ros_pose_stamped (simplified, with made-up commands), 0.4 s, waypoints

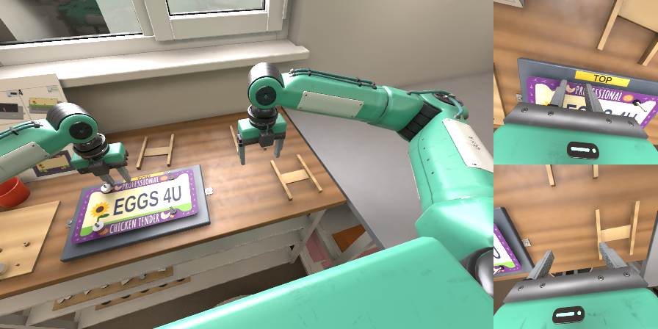R 501 -167 116, 0 0 -100, 0 -100 0, 92. L 582 242 49, 2 0 -100, 0 -100 0, 36. Base. Head -16 48. Camera 133 -21 523, 64 -19 -75, -28 -96 0
right_pose: {position: {x: 0.5010, y: -0.1671, z: 0.1158}, orientation: {x: 1.000, y: -0.002, z: 0.001, w: 0.002}}
right_gripper: {position: 0.0921}
left_pose: {position: {x: 0.5822, y: 0.2419, z: 0.0493}, orientation: {x: 1.000, y: -0.001, z: 0.008, w: 0.000}}
left_gripper: {position: 0.0357}
base: {forward: 0.0000, left: 0.0000, turn_left: 0.000}
head: {pan: -0.281, tilt: 0.839}

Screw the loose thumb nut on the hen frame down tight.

right_pose: {position: {x: 0.4994, y: -0.1679, z: 0.1167}, orientation: {x: 1.000, y: -0.002, z: 0.002, w: 0.002}}
left_pose: {position: {x: 0.5468, y: 0.2408, z: 0.0498}, orientation: {x: 1.000, y: 0.001, z: 0.004, w: 0.001}}
base: {forward: -0.0004, left: -0.0003, turn_left: 0.000}
head: {pan: -0.282, tilt: 0.838}
